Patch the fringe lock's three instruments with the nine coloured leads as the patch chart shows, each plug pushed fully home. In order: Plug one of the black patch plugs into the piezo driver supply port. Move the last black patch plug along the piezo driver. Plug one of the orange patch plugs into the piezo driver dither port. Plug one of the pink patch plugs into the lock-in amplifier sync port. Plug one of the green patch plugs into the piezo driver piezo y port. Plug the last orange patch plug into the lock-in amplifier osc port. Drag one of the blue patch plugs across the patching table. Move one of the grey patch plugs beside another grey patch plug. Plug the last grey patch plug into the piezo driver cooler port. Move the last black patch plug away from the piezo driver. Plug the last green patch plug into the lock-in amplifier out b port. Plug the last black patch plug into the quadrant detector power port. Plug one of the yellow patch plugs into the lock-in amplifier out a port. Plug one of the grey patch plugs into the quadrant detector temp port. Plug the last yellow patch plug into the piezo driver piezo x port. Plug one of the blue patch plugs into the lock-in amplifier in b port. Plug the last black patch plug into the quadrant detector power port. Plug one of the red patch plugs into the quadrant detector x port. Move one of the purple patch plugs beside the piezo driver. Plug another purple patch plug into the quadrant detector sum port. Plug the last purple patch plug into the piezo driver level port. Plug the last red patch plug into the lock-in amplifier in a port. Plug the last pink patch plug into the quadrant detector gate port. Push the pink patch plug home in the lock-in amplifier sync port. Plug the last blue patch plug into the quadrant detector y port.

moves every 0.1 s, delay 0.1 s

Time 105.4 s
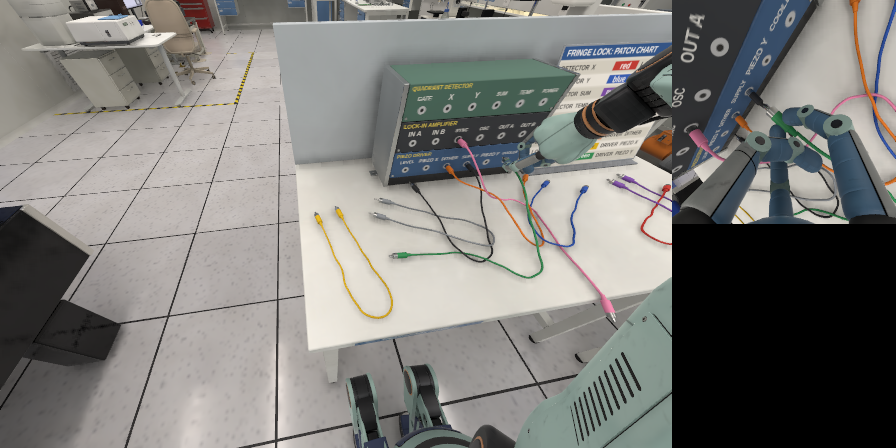C549 R605582367489586550516551416018t500529608i512500643m491497641e561515267 E491549

R501523519501503499500
R499512510
R499505503
hold
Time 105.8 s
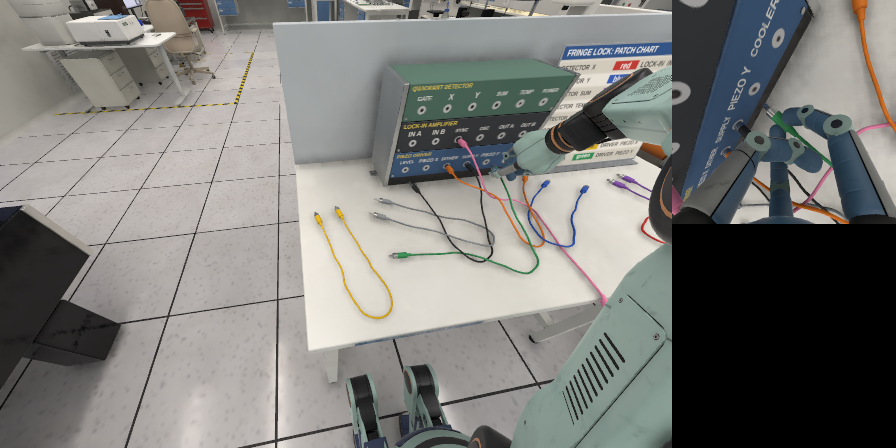C549 R606590373492585552513552416018t500529608i512500643m491497641e563517271 E491549

hold
R500502505499498500500
R501504510497497499500
R501504512497497499500
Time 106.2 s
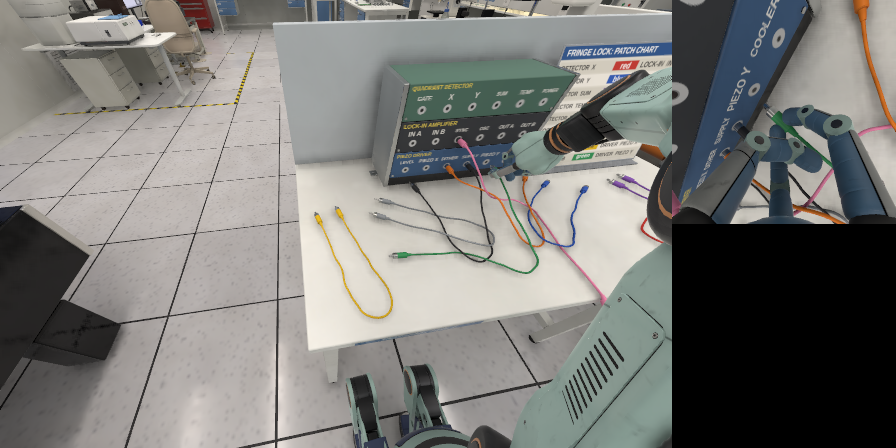C549 R606590375491586551514551415018t500529608i512500643m491497641e564518274 E491549

R499502511
R499501508
R500500506500500500500
R500500504
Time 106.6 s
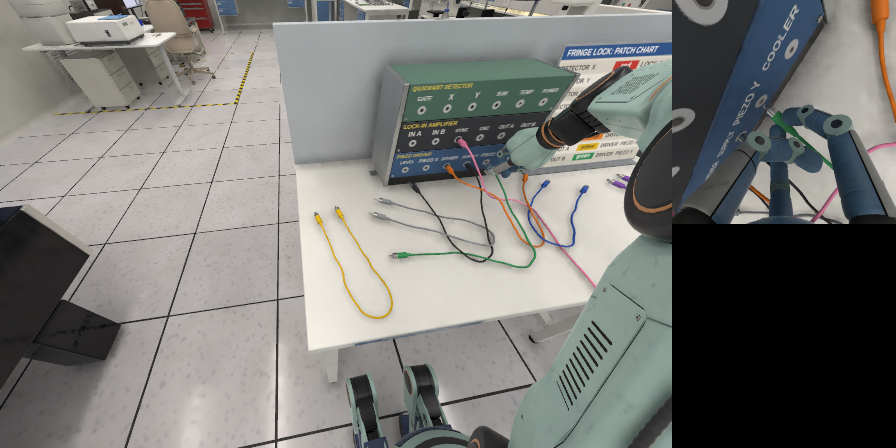C549 R606591379491587549516549415018t500529608i512500643m491497641e566520277 E491549

R499500504
R499500505
R499501505
R499501504
